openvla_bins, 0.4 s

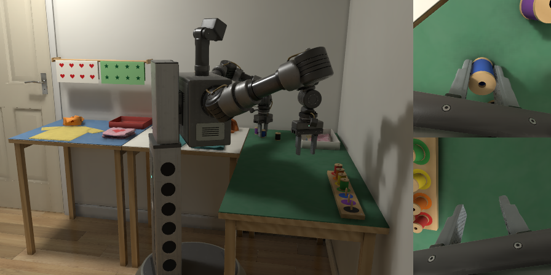R 383 54 1506, -1 97 24, -97 5 -23, 51. L 330 -18 2288, -1 97 25, 82 -13 55, 31. Base. Camera 1332, 1 -97 -25

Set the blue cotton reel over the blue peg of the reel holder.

128 128 128 128 128 128 117 131 86 111 128 128 128 51 128 128 128
